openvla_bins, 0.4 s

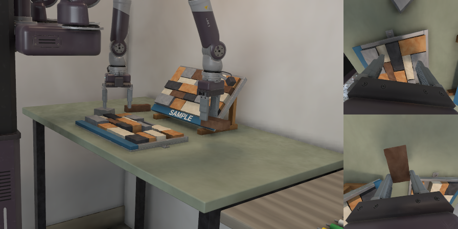R 127 4 1454, -6 97 22, -63 13 -76, 48. L -214 -37 1660, -5 98 22, 96 -1 27, 85. Base. Camera 413, 5 -98 -22

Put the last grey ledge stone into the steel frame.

52 111 183 128 146 131 95 88 113 199 121 225 149 232 128 128 128
